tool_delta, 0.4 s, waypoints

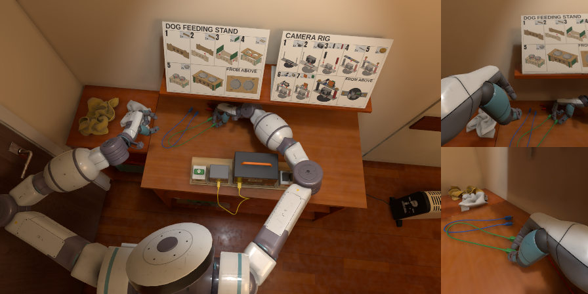R -13 1401 717, -45 85 -29, -55 0 84, 0, tips 23 43 154, 24 71 155, 9 54 93. L -283 1125 573, 51 79 35, 19 30 -94, 14, tips 21 -34 153, 23 -82 155, 9 -54 93. Base. Camera 2181, 1 93 38, 100 -1 0

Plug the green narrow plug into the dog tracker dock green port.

R515496491500500500501t500510496i502489496m500500494 L530520537505510515499t500500500i500500500m500500499 B500500500
